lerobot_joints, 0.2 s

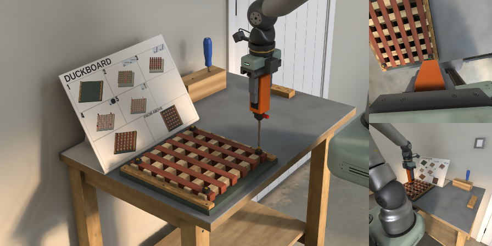R joints -108 24 -82 129 31 51 13, 326 214 217, 0 0 -100, -12 -99 0, 42. Torso joints 563. Base. Camera -463 1446 897, 58 -67 -46, -77 -64 -4
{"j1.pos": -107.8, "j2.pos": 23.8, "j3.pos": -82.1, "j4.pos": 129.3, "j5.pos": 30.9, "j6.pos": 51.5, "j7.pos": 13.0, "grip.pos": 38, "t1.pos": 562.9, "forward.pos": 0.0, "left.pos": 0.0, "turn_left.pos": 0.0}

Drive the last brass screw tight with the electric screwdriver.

{"j1.pos": -106.4, "j2.pos": 24.1, "j3.pos": -80.5, "j4.pos": 129.7, "j5.pos": 31.7, "j6.pos": 50.6, "j7.pos": 12.4, "grip.pos": 29, "t1.pos": 563.0, "forward.pos": 0.0, "left.pos": 0.0, "turn_left.pos": 0.0}
